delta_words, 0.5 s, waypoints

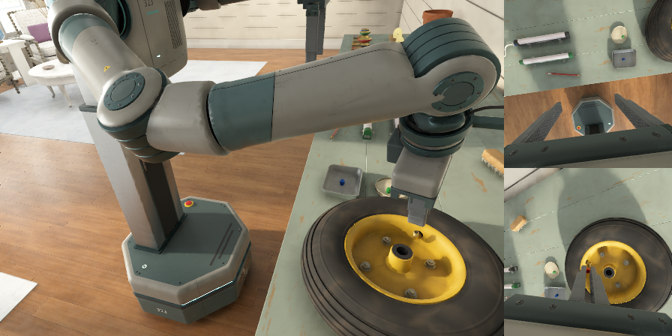R 236 340 346, 25 94 23, -57 33 -75, 10. L 145 216 793, 0 100 0, -30 0 -95, 128. Camera 469, -4 57 82, 100 7 0

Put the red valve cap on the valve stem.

R left 3 near 10 tipaway 0 close 2 L right 0 tipaway 0
